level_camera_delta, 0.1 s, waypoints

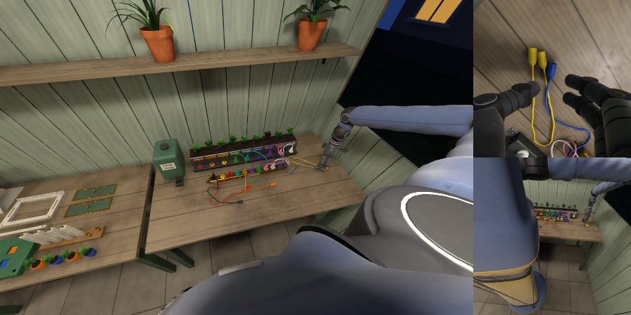R 566 810 668, 1 100 -1, -46 0 -89, 34, tips 0 -29 177, 15 28 178, -15 28 178. Base. Camera 1734, 0 75 66, 100 1 0

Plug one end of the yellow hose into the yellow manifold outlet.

R500496500499502500492t500504500i500497500m500496500 B500500500
